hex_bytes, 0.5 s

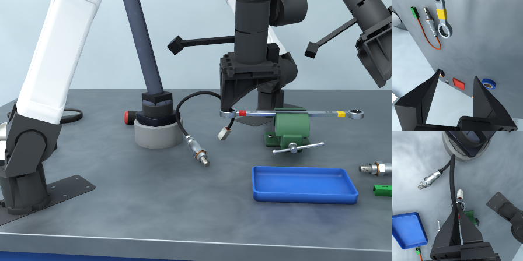R 49 212 715, 0 98 20, -6 -20 98, 4. L 354 175 744, 42 76 -49, 32 38 87, 75. Camera 302, -1 35 94, 100 2 0

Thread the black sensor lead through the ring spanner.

7D882A7DB7DF7E17FC767800800800800800800000
